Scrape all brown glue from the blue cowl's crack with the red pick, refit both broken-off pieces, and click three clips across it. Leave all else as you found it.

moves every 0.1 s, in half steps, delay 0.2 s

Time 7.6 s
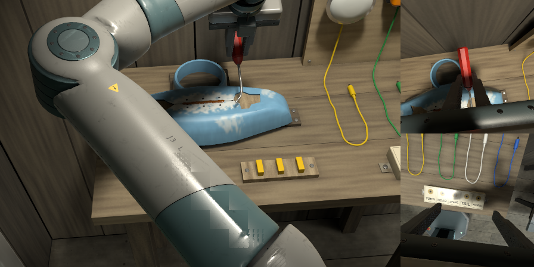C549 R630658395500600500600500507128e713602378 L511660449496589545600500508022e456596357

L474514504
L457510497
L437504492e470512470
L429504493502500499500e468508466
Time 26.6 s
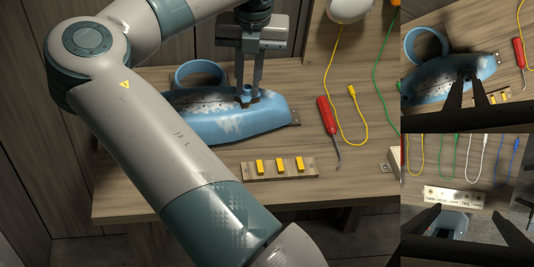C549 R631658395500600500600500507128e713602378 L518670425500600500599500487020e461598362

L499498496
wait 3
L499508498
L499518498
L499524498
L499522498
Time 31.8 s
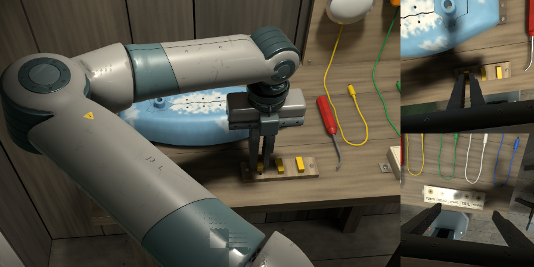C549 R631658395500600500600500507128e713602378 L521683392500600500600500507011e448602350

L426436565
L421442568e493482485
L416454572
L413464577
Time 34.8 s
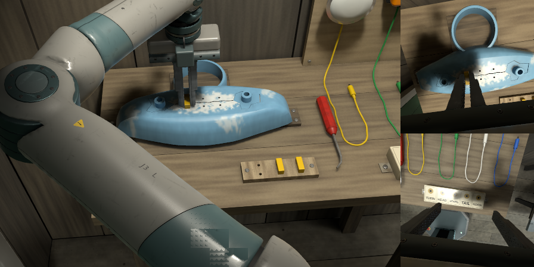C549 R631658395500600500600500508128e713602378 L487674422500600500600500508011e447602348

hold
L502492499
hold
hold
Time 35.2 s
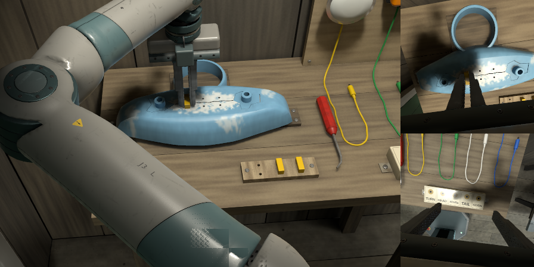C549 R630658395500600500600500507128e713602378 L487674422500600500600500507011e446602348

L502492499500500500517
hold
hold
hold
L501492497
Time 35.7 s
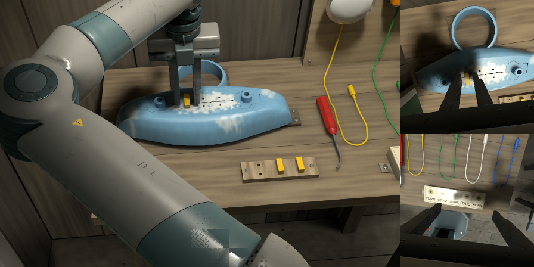C549 R631658395500600500600500507128e713602378 L488673423500600500600500507028e447602348

L501476497
L515470489
L539476471
L567490452e502490499
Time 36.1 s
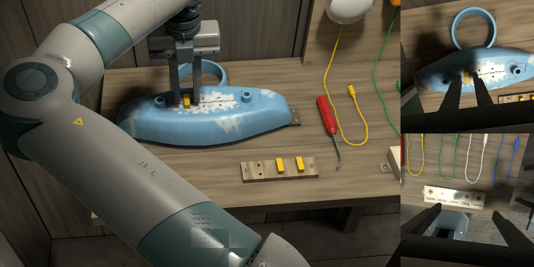C549 R630658395500600500600500507128e713602378 L488670422500600500600500507028e447601348

L589502437e505488503
L602510429e509488508
L608516423
L608522423
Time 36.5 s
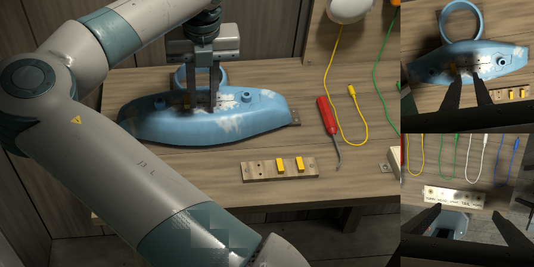C549 R630658395500600500600500507128e713602378 L500671414500600500600500507028e447599347

L609530425
L607540425
L605546428
L596548431e536508543
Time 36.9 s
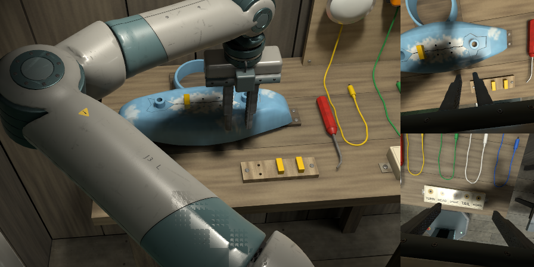C549 R631658395500600500600500507128e713602378 L517675402499600500600501508028e450599351

L585546438
L565534453
L539520471
hold
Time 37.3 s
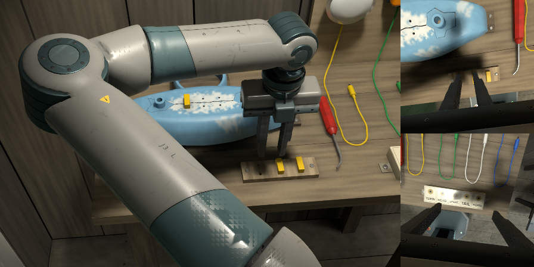C549 R631658395500600500600500507128e713602378 L531683392499600500600501508028e456600358

hold
hold
hold
hold
hold
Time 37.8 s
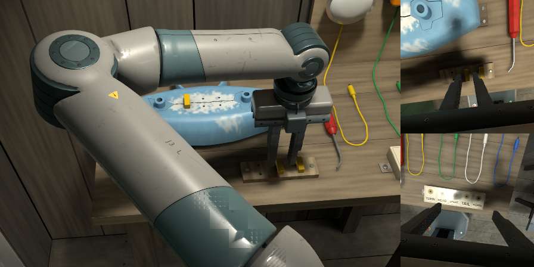C549 R631658395500600500600500507128e713602378 L534684391500600500600500507028e457600359

hold
L497498499
hold
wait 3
L501512497
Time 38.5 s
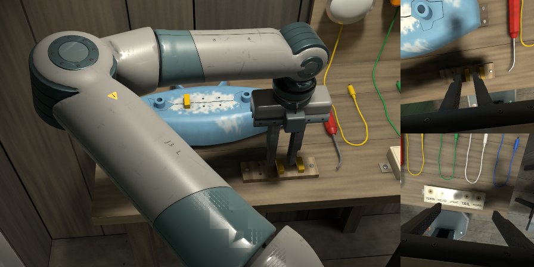C549 R631658395500600500600500507128e713602378 L533684391500600500600500507028e456600359

L501524497
L501530497
L499524498
L499514498
hold
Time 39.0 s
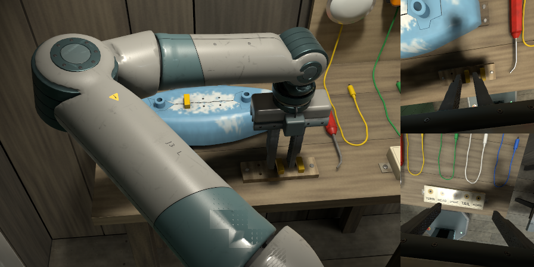C549 R631658395500600500600500507128e713602378 L533687391500600500600500507028e457603359

hold
L501500497502500499472
hold
hold
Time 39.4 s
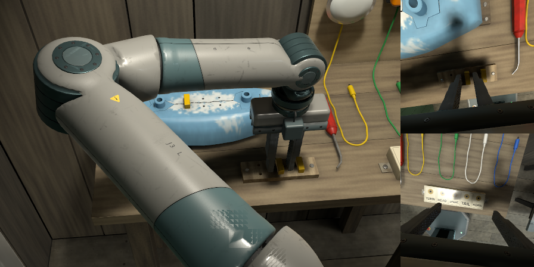C549 R631658395500600500600500507128e713602378 L533689391500600500600500507023e457603359

hold
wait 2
L500484500
L498468501
L483452514
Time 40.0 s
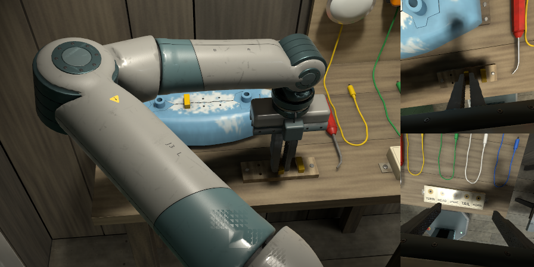C549 R631658395500600500600500507128e713602378 L533689391500600500600500507011e456603359

L465446528
L445440544
L432436557e480476470
L421436564e480476470
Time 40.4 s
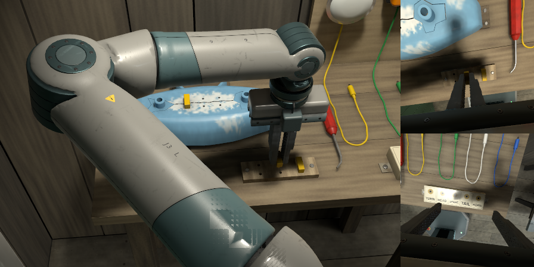C549 R631658395500600500600500507128e713602378 L529681395500600500600499507011e454600356

L417440570
L413454571
L410466576
L407482577
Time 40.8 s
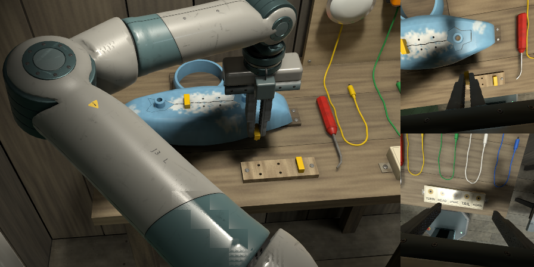C549 R631658395500600500600500507128e713602378 L516671406501600500600499507011e451597351

L408494576501500502500
L416504568
L430508557
L453506538
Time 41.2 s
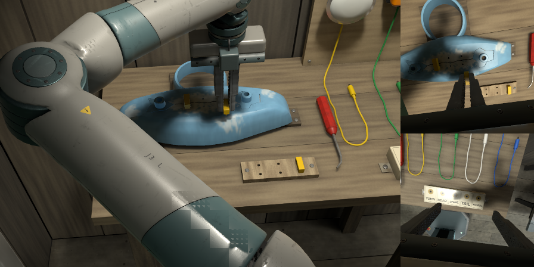C549 R630658395500600500600500507128e713602378 L502670418501600499600499507011e450599351

hold
hold
hold
hold
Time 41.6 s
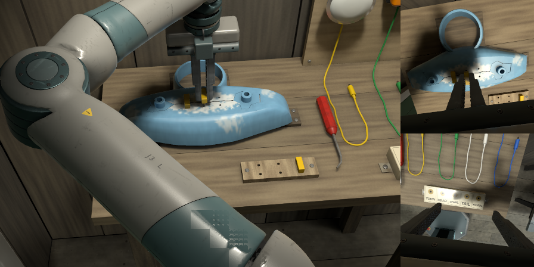C549 R630658395500600500600500507128e713602378 L496671423500600500600500507011e450600351

hold
L502504499
L502510499e503500503
L502518499
L501520497
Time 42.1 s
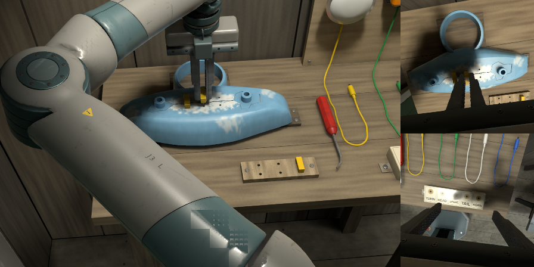C549 R631658395500600500600500507128e713602378 L496671423500600500600500507011e450601351

L501530497
L501536497
L501530497
L501528497
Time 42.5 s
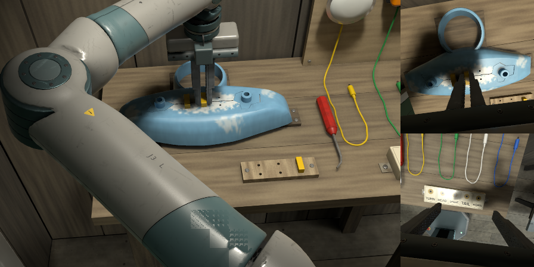C549 R631657395500600500600500508128e713602378 L496674423500600501600500508011e450601352

L499512498
L499496498
L501492497
hold
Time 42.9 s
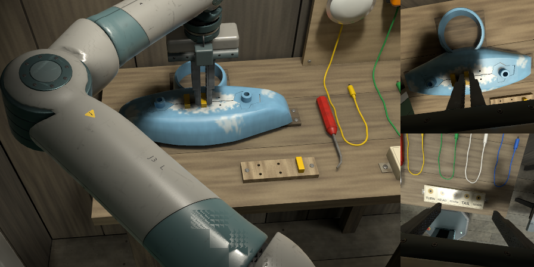C549 R631658395500600500600500507128e713602378 L496674423500600500600500507011e450602352

hold
hold
hold
hold
L502492499500500500517
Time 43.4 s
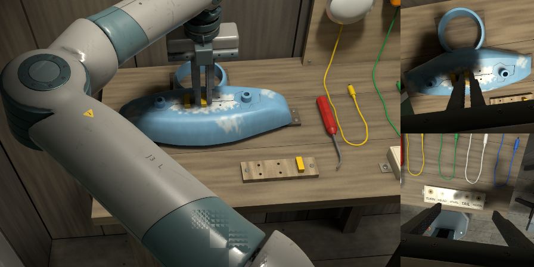C549 R630658395500600500600500507128e713602378 L496674423500600500600500507011e450602351

hold
hold
hold
L499492498
L499476498
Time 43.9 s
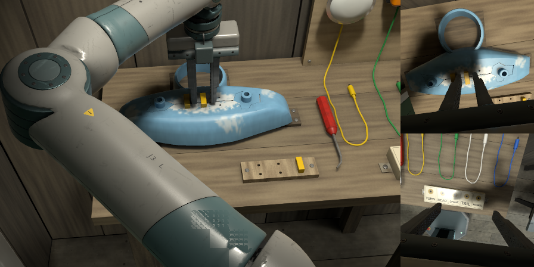C549 R631658395500600500600500507128e713602378 L496673423500600500600500507028e450601352

L515470487
L541476471e507482502
L571490451e511484507
L592500438e514486512
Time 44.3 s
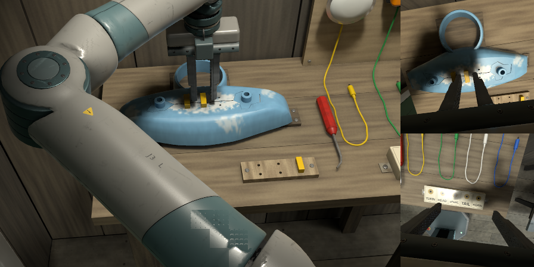C549 R630658395500600500600500507128e713602378 L499670421500600500600500508028e450600351

L606508430e518490517
L611516426e522494523
L610524424e528496529
L609532425
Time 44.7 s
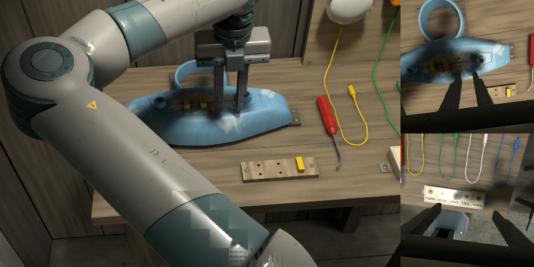C549 R631658395500600500600500507128e713602378 L513671412499600500600500508028e452597353

L609538426
L607546427
L600548431
L588546439
